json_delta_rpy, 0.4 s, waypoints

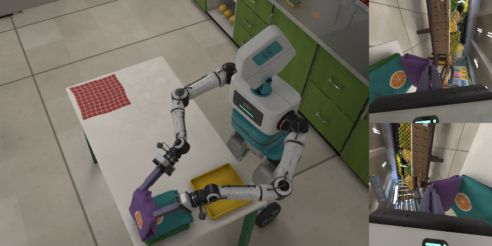R 769 12 1033, 92 11 -38, -39 6 -92, 7. L 791 153 1033, 83 -39 -39, 39 -7 92, 7. Base. Camera 1140 836 2557, -38 -52 -77, -80 60 -1

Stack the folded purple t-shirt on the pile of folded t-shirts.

{"right": {"position": {"x": -95.1, "y": 12.7, "z": -99.5}, "rotation": {"roll": 2.9, "pitch": 15.1, "yaw": 0.6}, "grip": 0.04}, "left": {"position": {"x": -95.3, "y": 13.3, "z": -99.8}, "rotation": {"roll": 2.9, "pitch": 15.2, "yaw": 0.4}, "grip": 0.04}, "base": {"forward": -0.2, "left": 0.0, "turn_left": 0.0}}
